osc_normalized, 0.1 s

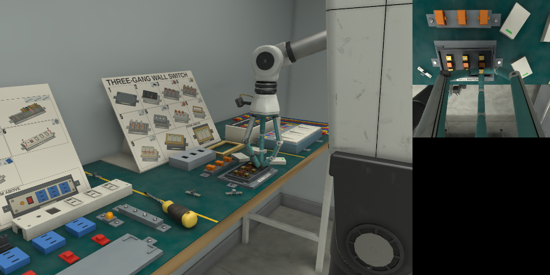R 371 -459 33, 0 0 -100, -50 -87 0, 6, tips 0 -12 199, 10 6 200, -4 3 199. Base. Camera -28 354 359, 57 -77 -27, -80 -59 1

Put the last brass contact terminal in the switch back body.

[0.002, 0.000, -0.011, 0.000, 0.000, 0.000, 1.00, 0.000, 0.000, 0.000, 0.000, 0.000, 0.000, 0.000, 0.000, 0.000, 0.000, 0.000, 0.000]
